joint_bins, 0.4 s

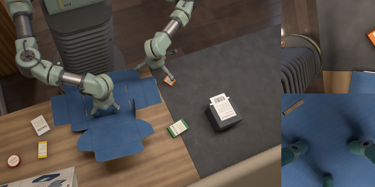R joints 92 11 -94 68 -120 105 92, 583 -36 858, 0 1 -100, -37 93 1, 68, tips 0 -42 147, 36 21 147, -37 21 147. L joints 97 42 -100 100 -125 121 42, 470 261 876, -15 18 -97, 90 43 -6, 142, tips 0 109 127, 95 -55 129, -95 -55 129. Torso joints 276. Base. Camera 1010 -113 2024, -34 20 -92, 37 93 6

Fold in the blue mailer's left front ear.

128 128 128 128 128 128 128 136 128 128 128 128 128 128 128 128 128 123 119 144 114 133 113 131 255 128 128 128 128 128 128 128 128 128 128 128 128 128
